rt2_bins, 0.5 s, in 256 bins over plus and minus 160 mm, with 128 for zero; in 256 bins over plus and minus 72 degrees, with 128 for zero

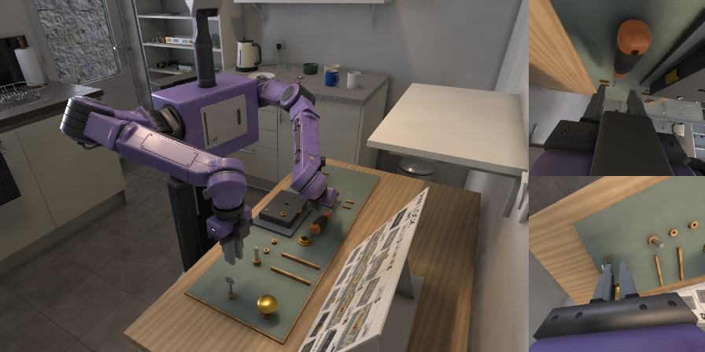R 512 -335 117, 0 0 -100, -1 100 0, 13. L 527 40 73, -11 67 -73, -99 -16 0, 41. Base. Camera 984 -720 679, -59 63 -50, 74 67 -3

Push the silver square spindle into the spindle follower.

0 128 128 128 128 128 128 219 128 128 99 128 128 126 144 128 128 128
